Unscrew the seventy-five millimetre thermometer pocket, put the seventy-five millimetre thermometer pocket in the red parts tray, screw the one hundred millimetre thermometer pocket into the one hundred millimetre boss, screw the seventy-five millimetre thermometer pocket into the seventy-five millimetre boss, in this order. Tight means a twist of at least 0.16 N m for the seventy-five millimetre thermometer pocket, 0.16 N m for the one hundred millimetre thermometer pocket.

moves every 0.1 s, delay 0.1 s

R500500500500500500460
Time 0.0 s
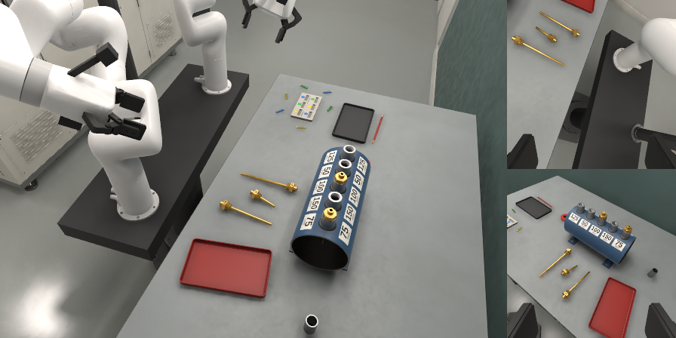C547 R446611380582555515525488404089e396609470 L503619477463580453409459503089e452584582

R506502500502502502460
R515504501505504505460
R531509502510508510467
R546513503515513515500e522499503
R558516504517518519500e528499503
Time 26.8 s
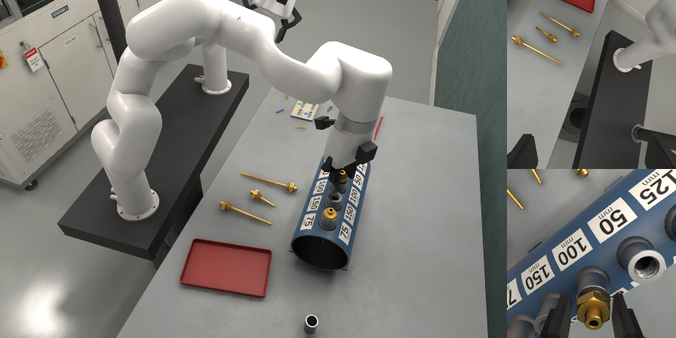C547 R549659388500600500585500552040e452599432 L503619477463580453409459503089e452584582

R501500502500513500500
R501500501500536500500
R500500501500554500500
R500500500500561500500
R500500500500562500500
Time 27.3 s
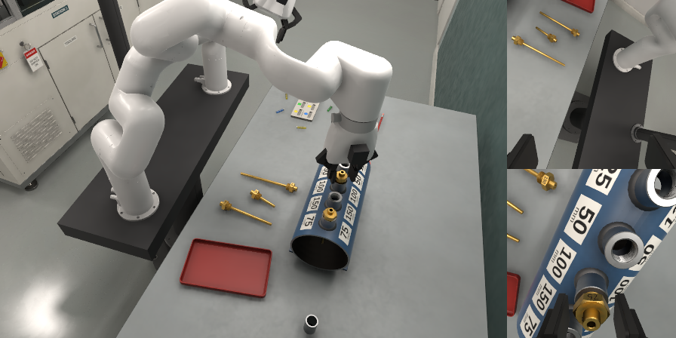C547 R549659388500600500600500501040e453601435 L503619477463580453409459503089e452584582

R500500500500561500500
R500500501500561500500
R500500500500561500500
R500501500501561500500
R500500500501561500500
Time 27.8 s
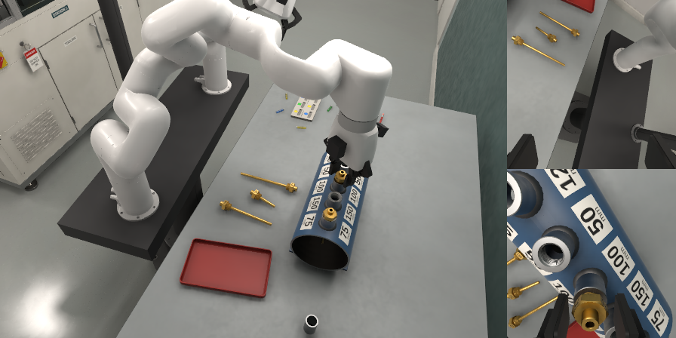C547 R549659388500600500547500412040e457607441 L503619477463580453409459503089e453584582

R500500500500561500500
R500500500500561500500
R500500500500562500500
R500500499500561500500
R500500500500561500500e508513506
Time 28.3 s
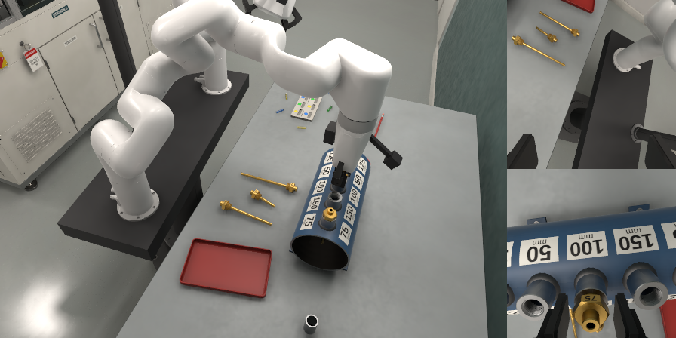C547 R549659388500600500443500418040e460612445 L503619477463580453409459503089e452584582

R500500500500561500500e508514506
R500500500501561500500
R500500499501561500500
R500501499500562500500
R500501501500562500500
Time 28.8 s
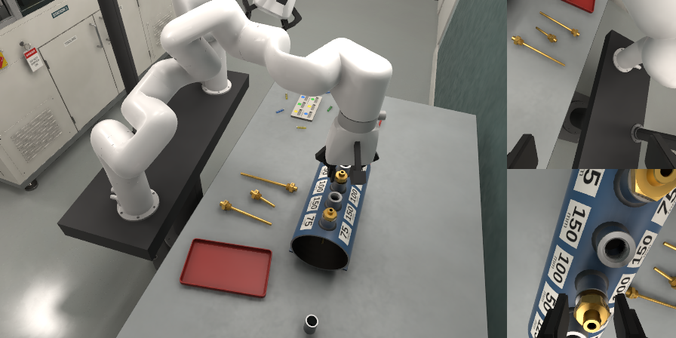C547 R549659388500600500401500512040e464618447 L503619477463580453409459503089e452584582

R500500501500561500500
R500500500501561500500e506511501
R500500499501562500500e507512501
R500500500500561500500
R500500499500548500500
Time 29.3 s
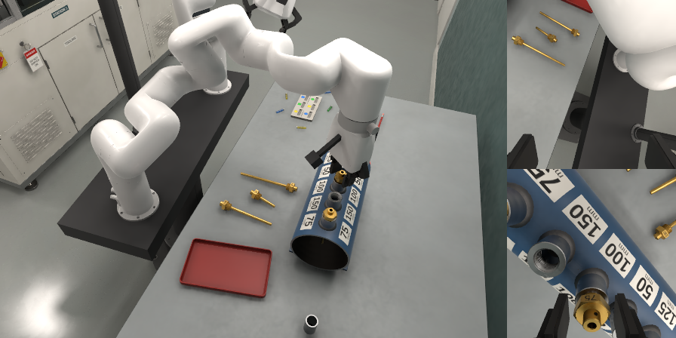C547 R549659389500600500465500594040e467623448 L503619477463580453409459503089e452584582

R500501500500525500500
R500500499500507500500
hold
R500500500
R500500500501500500460
hold
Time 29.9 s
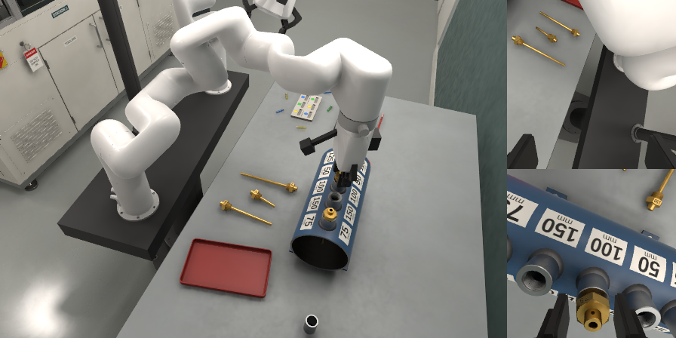C547 R549660388500600500497500600040e468625448 L503619477463580453409459503089e452584582

R500500500500500500500
hold
hold
hold
R500500499500496500500
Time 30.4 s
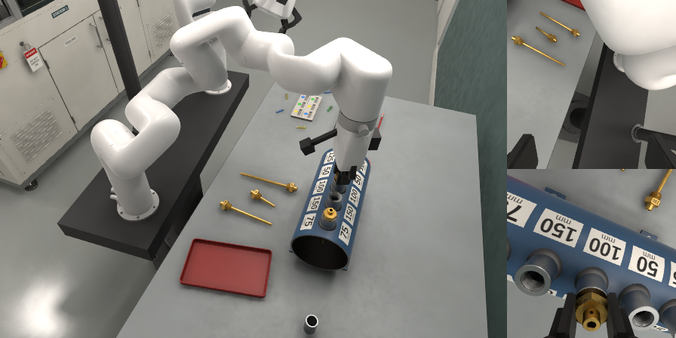C547 R549659389500600500497500600026e467625448 L503619477463580453409459503089e452584582

R500500499500476500500
R500500499499454500500
R500500499499442500500e496494500
R500500499500438500500e496494500
R500500499500438500500
